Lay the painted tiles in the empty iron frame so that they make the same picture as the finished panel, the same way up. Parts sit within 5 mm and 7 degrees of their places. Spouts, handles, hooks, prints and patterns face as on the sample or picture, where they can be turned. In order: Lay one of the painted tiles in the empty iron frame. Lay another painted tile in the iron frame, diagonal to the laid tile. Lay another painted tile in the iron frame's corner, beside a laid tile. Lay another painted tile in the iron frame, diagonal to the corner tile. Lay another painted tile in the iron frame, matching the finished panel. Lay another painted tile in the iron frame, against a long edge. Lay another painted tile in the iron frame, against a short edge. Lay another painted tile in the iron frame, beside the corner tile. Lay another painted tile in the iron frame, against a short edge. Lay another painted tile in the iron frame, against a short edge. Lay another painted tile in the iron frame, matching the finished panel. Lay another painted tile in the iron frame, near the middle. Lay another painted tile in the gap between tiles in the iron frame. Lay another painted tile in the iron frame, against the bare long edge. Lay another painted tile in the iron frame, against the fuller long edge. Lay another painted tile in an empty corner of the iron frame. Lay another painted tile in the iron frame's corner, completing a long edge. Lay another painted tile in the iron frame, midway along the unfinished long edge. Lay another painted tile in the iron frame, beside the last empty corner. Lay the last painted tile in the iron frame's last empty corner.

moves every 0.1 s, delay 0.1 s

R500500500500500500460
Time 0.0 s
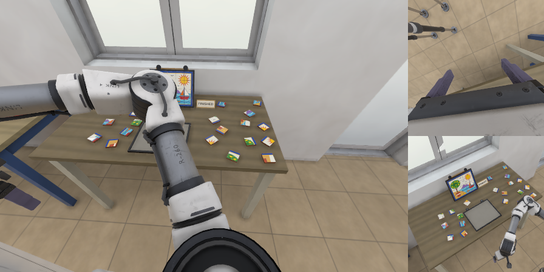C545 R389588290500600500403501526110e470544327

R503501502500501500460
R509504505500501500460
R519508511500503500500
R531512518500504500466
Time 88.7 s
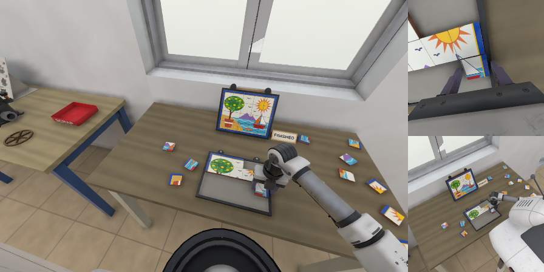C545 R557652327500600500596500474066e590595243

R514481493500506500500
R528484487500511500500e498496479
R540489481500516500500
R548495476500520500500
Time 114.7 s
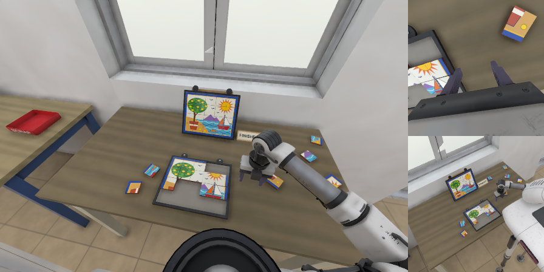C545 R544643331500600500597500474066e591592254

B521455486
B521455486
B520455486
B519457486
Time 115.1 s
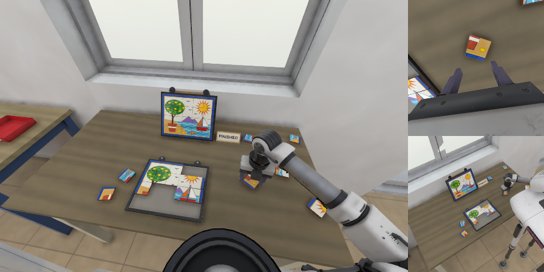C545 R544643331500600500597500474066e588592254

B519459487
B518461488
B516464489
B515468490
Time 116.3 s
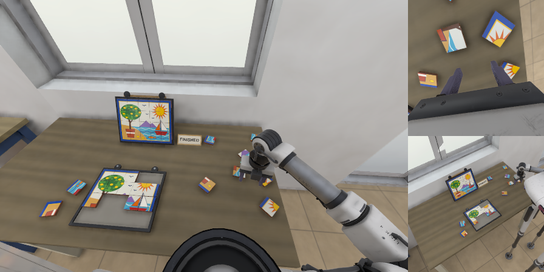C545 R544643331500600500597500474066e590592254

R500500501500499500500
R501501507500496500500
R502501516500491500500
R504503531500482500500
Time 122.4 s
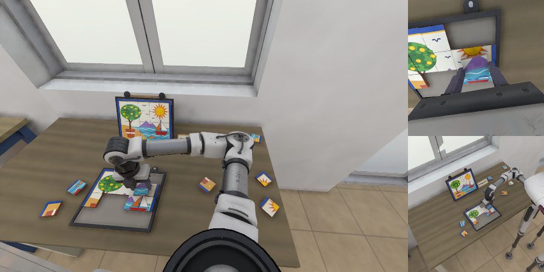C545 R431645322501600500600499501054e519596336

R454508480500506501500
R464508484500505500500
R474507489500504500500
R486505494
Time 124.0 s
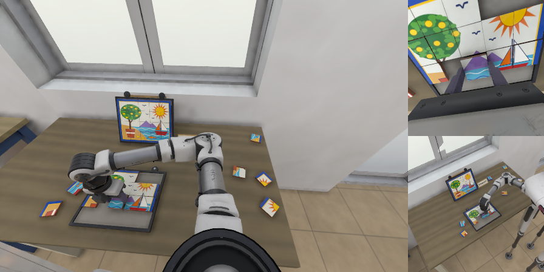C545 R414651315500600500600500493054e500598337

R502503502
R502503502
R501503501500500500512
R500502500
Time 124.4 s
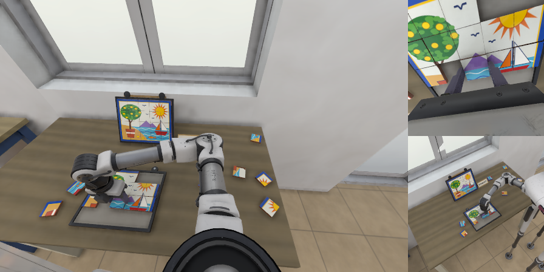C545 R414653315500600500600500493054e501599337

hold
hold
hold
hold
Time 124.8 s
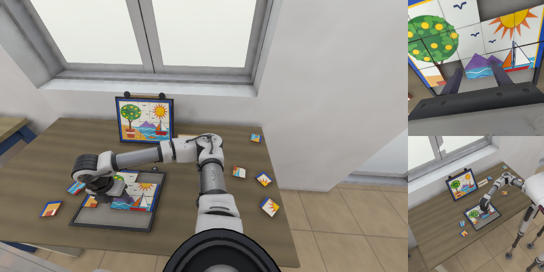C545 R414653315501600500600500493066e501599337

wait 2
R500495500500500501500
R501489500
R507484502e507496501
R515484504499501500500e514498500
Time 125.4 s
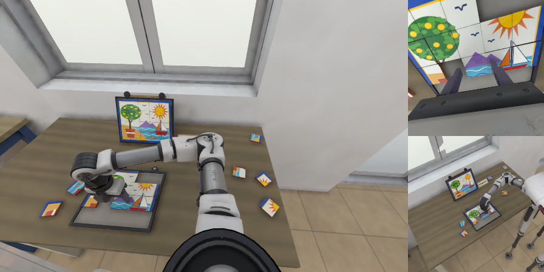C545 R415649316500600500600500493066e503598338

R529487508499502500500
R543491512500502500500
R552495515
R556498516500502500500
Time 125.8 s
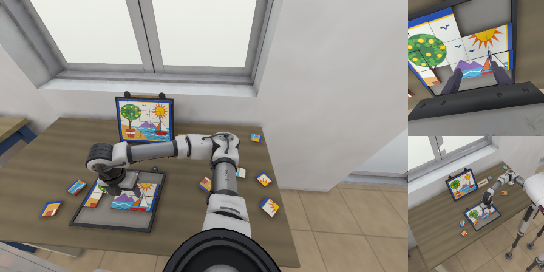C545 R431645320499600500600501490066e520597336

R557500516
R556501516500502499500
R556500516500502499500e556500473
R557500516500503499500e555501468
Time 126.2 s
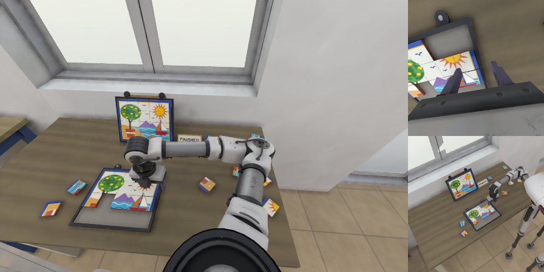C545 R451645326499600500599501488066e539596330

R557500516
R556500515500502499500
R556500516500502499500
R557500516500502500500
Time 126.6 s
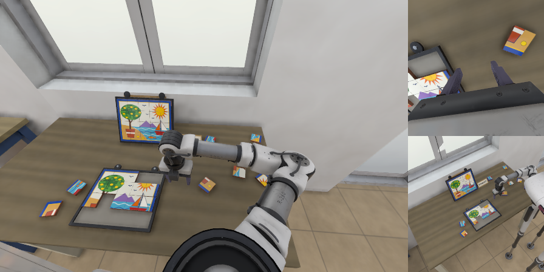C545 R478645333499600500599501484066e565595311

R557500516500502500500
R556500516500503500500e531496458
R556501516e525498460
R557503516500502499500e521499462
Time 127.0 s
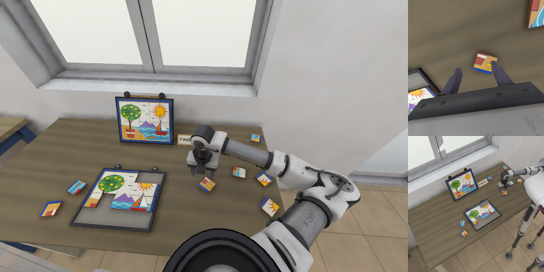C545 R502645340499600500598501481066e579594293

R557505516500502499500
R556506515500502499500
R554507515500502500500
R550509514500502500500
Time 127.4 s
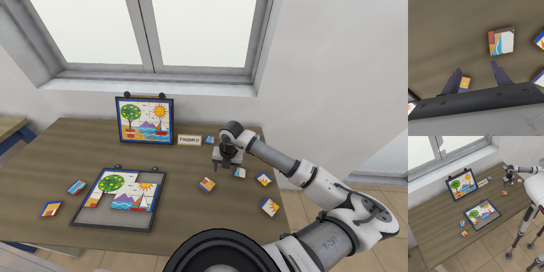C545 R522647345499600500598501479066e584593282

R540509511500502499500
R528508508
R515505505
R506503502
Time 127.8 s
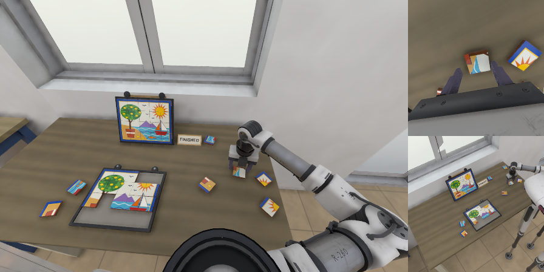C545 R537650350500600500597500477066e587593275

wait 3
R500500500
hold
hold
R500504500
R500507500500501500500
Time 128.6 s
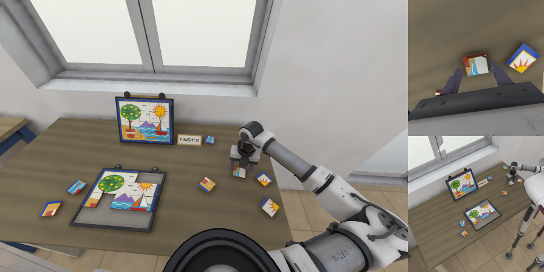C545 R538651350500600500597500477066e587593274

R500509500
R500509500
R499507500
R499504500
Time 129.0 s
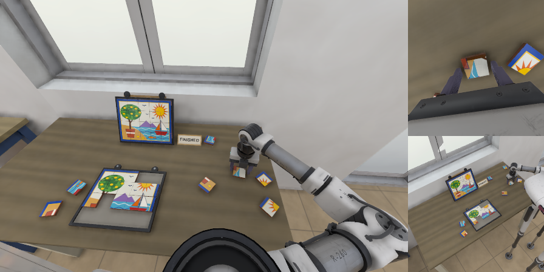C545 R538655350500600500597500476066e587594274

hold
hold
R500500500500500500479
hold
hold
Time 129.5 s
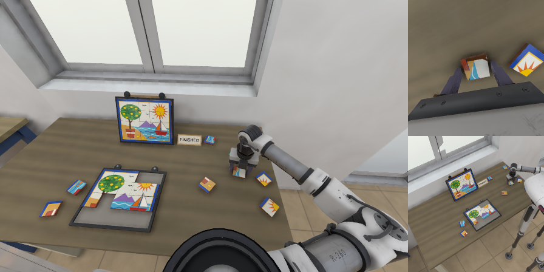C545 R538655350500600500597500476066e587595274

hold
hold
hold
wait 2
R500492500
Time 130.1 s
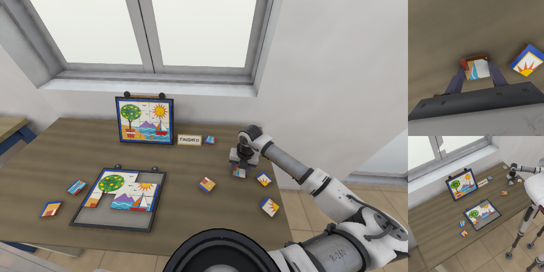C545 R538655350500600500597500476054e587595274

R499483500
R494476499500497500500e501492503
R486475496500494500500
R473480493500490500500
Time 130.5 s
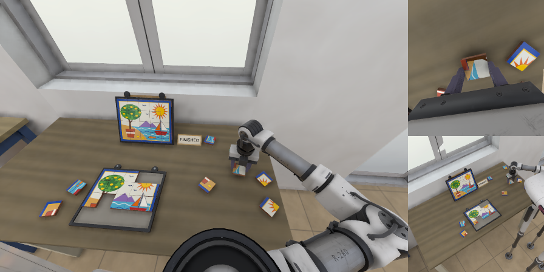C545 R536648350500600500598500479054e587592275

R460486490500486500500
R451493488500483500500
R448498487500481500500
R447500487499481501500
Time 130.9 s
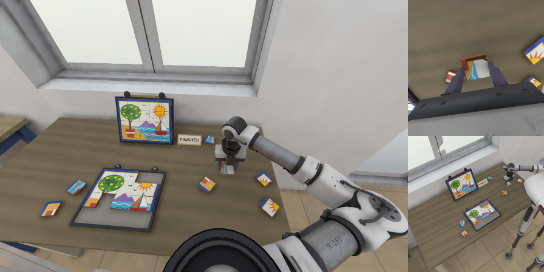C545 R519643345500600500600500499054e585589282

R447500487499481501500e483503534
R447500487500481500500e478505537
R447500487500481500500
R447500487500481500500
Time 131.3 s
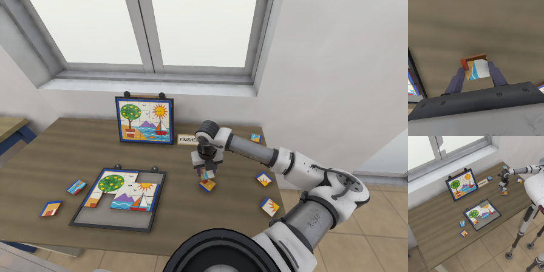C545 R494643339500600500595500530054e575590300

R448500487500481501500
R448500487500481501500
R447500486500481501500
R447500487500481500500
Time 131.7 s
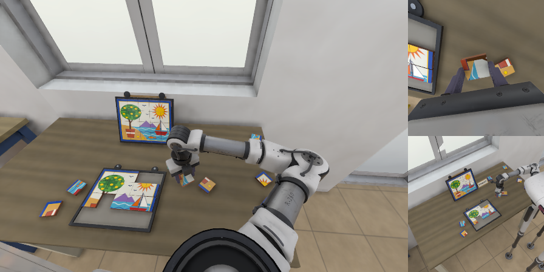C545 R475643334500600500585500552054e565590312

R447499487500481500500e454502535
R447499487500481500500e451502532
R447500487500481501500e450501528
R448500487500481501500e448499524
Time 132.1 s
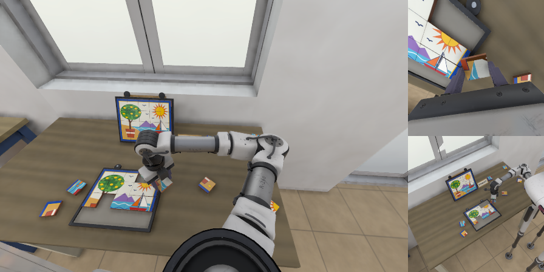C545 R453643329500600500568500574054e546590327

R448500487500481500500e447500521
R448501487500481500500
R447503486500481501500
R447504487500481501500
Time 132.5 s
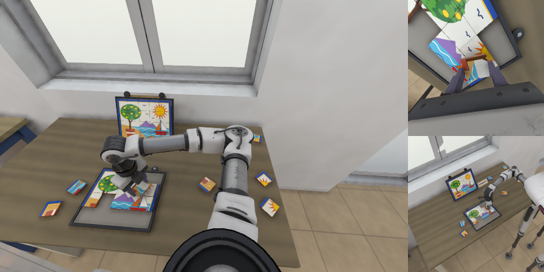C545 R429644323500600499542500591054e517590338

R448506487500481500500
R450508487500482500500
R454510488500483501500
R463509491500487501500
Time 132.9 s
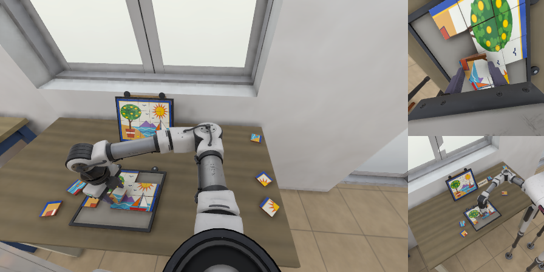C545 R410646318501600499520501598054e500589339

R474508494500491501500
R486505497501495501500
R494504499
hold
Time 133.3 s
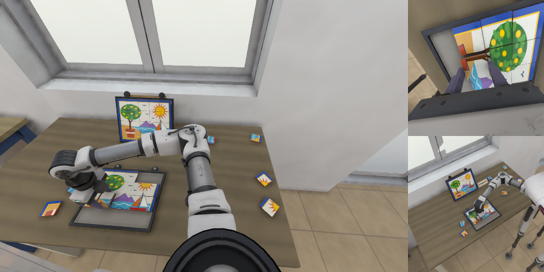C545 R400650316500600500508500600054e488590338

hold
hold
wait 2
R500500500500500505500
R499500500500500510500e517511500
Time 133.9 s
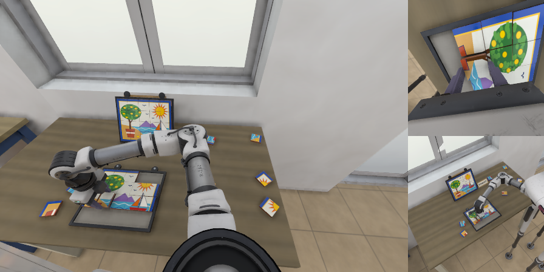C545 R400650316499600500508500600054e488590338

R499502500500500508500
R500504500
R501503500
R502501500
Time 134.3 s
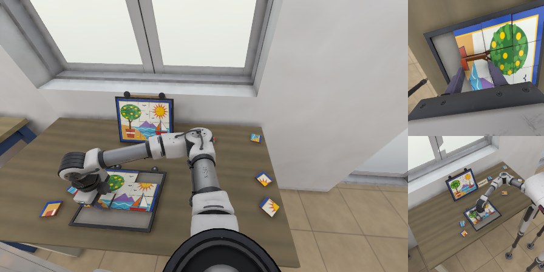C545 R400651316490600500508501600054e493594338

R502501500500500498500
R501501500500500495500
R500502500500500493500
R499502500500500493500
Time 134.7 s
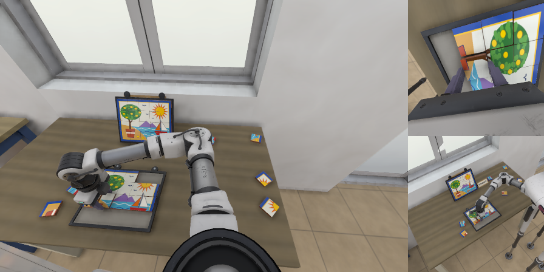C545 R401651316495600500508501600054e492593338

R499501501
R499501502500500498500
R499502502
R499503501500500500512
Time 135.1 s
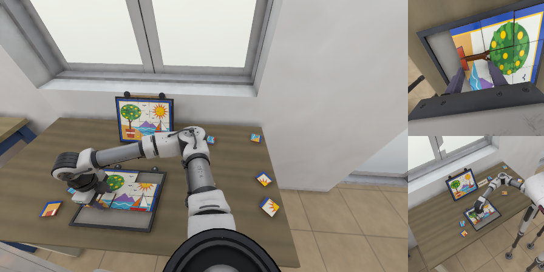C545 R400652316500600500508500600054e488592338

R500502500
hold
hold
hold
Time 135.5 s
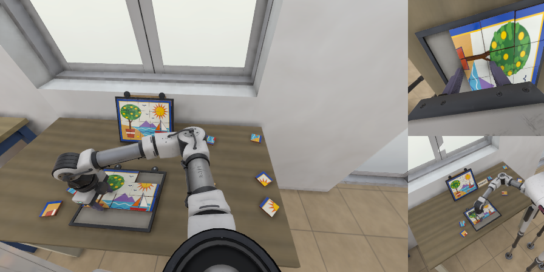C545 R400653316500600500508500600066e488592338

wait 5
R500496500
R499492501
R493489503500501500500
R485488505500503500500
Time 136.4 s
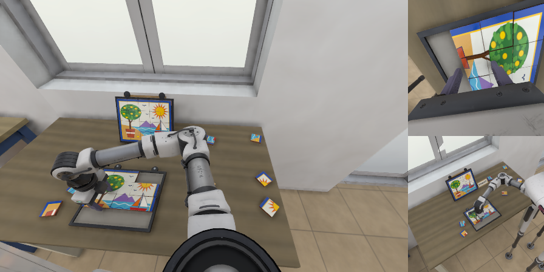C545 R400651317500600500508500600066e487591338

R472491510500507500500
R459495516500510500500
R450500520500512500500
R447502521500512500500
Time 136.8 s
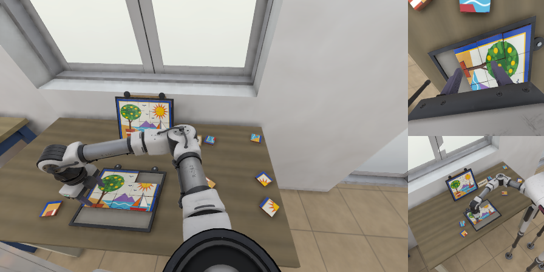C545 R387648322501600500519500598066e473588335

R448504520500512501500
R452506518500512501500
R462506515500510501500
R473505511501507500500
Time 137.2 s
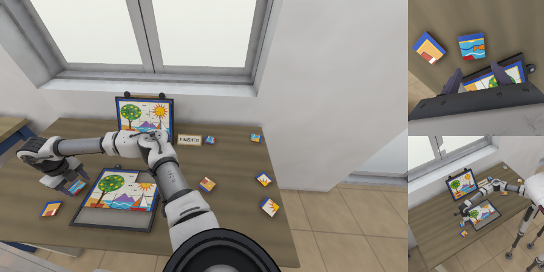C545 R368649329500600499533501594066e458588328

R485504507
R493503503501501501500
hold
hold
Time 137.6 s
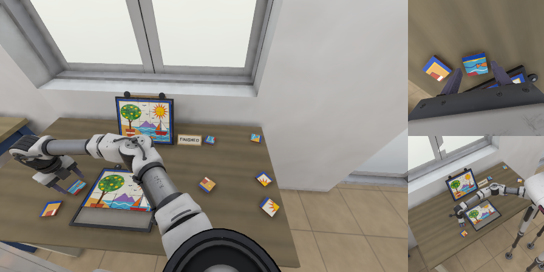C545 R361651332500600500539500592066e450588323

hold
hold
hold
R501504499
R502508498
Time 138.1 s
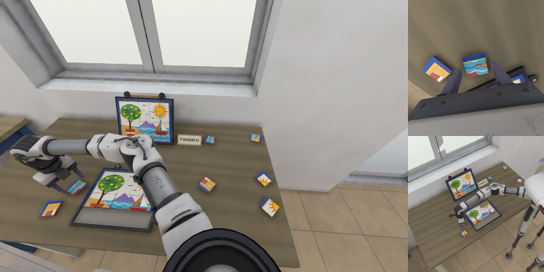C545 R361651332500600500539500592066e451588324

R502510498500499500500
R501509499
R500507500
R499505500
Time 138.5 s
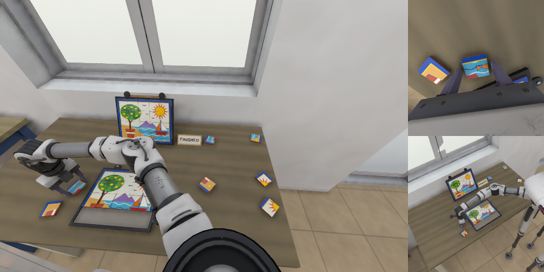C545 R361655331500600500539500592066e451590324

hold
R500501500
R500500501500500500479
hold
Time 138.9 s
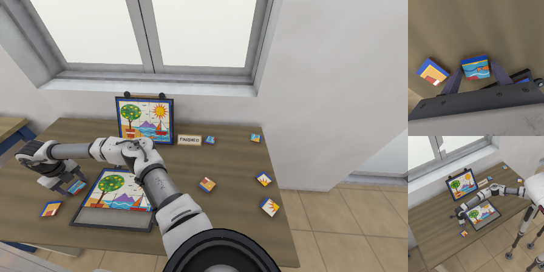C545 R361656331500600500539500592066e451590323

hold
hold
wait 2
R500492500
R501484499
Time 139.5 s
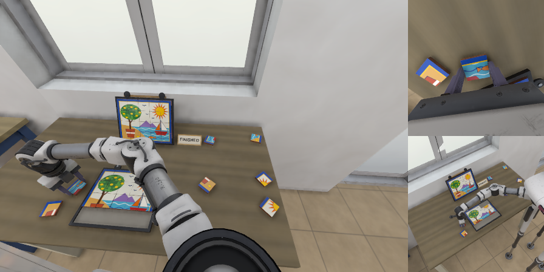C545 R361656331500600500539500592054e451590323

R506477497500496500500
R512477494500491500500
R522481490500482499500e522497513
R531487486500474499500e531499517
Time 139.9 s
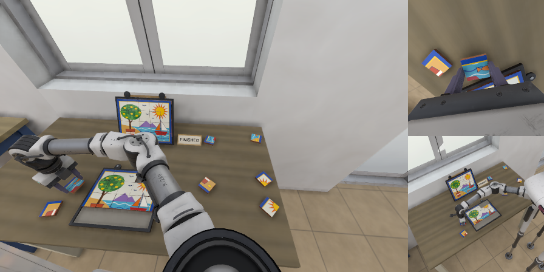C545 R365647330500600500530500595054e456586327

R538493482499468500500e535502518
R542498480499466500500e537501517
R542499479500465499500e536501514
R542501479500465499500e535501512
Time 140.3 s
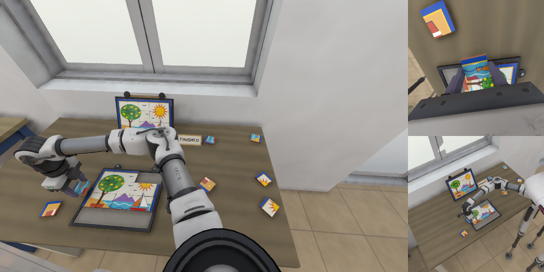C545 R380644322500600500485500599054e472587334

R542501480500465499500
R543501480500465499500
R543501480500465499500
R542503480499465499500
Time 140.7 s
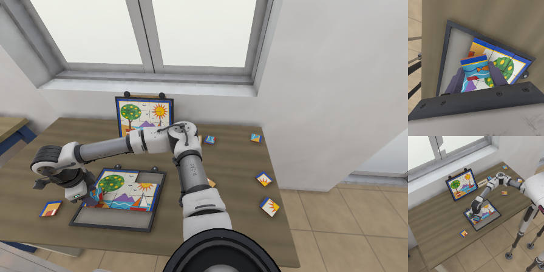C545 R398644314500600501439499579054e486586338

R542505480499465499500
R542507480500465499500
R540508481500466500500
R537508482500469500500e530503500
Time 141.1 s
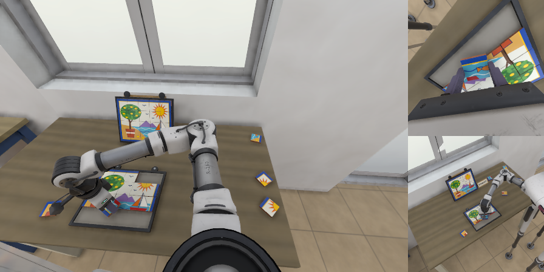C545 R413646307500600500411500546054e497586339

R530508485499476499500e523505499
R521507489500483499500
R511506494500490499500
R504504498
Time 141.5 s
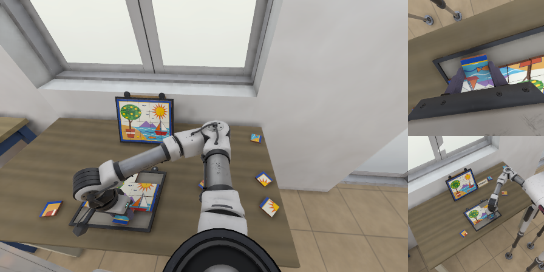C545 R426649300500600500401500511054e507587339

hold
R500500500500500500500
hold
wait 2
R500501501499500500500
